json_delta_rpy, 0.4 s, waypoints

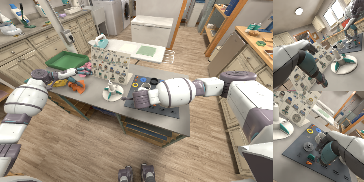R 519 -83 100, 5 -2 -100, 94 -35 6, 20, tips 21 37 153, 34 78 154, 9 78 154. L 717 345 175, 22 -55 -80, -31 74 -60, 119, tips 21 14 152, 30 -130 154, 6 -130 154. Base. Head -6 52. Camera 147 -8 702, 61 -7 -79, -11 -99 0

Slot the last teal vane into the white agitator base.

{"right": {"position": {"x": 5.1, "y": -2.5, "z": -58.2}, "rotation": {"roll": 0.0, "pitch": -0.1, "yaw": 0.2}, "thumb": {"thumb_x": 0.3, "thumb_y": -0.1, "thumb_z": -0.1}, "index": {"index_x": -0.3, "index_y": -0.2, "index_z": 0.5}, "middle": {"middle_x": 0.0, "middle_y": 0.2, "middle_z": 0.1}}, "left": {"position": {"x": 0.0, "y": -0.1, "z": -0.4}, "thumb": {"thumb_x": 0.0, "thumb_y": -0.1, "thumb_z": 0.0}, "index": {"index_x": 0.0, "index_y": 0.1, "index_z": 0.0}, "middle": {"middle_x": 0.0, "middle_y": 0.1, "middle_z": 0.0}}, "base": {"forward": -0.1, "left": 0.2, "turn_left": 0.0}}
